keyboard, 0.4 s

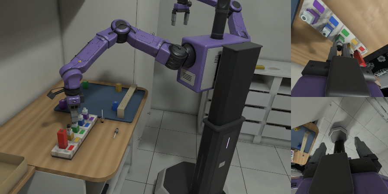R 244 286 1635, 0 100 0, 84 0 54, 94. L -282 600 917, 0 100 0, 37 0 -93, 19. Base. Camera 704, 3 46 89, 100 -6 0

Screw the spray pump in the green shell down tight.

L> e46 x9
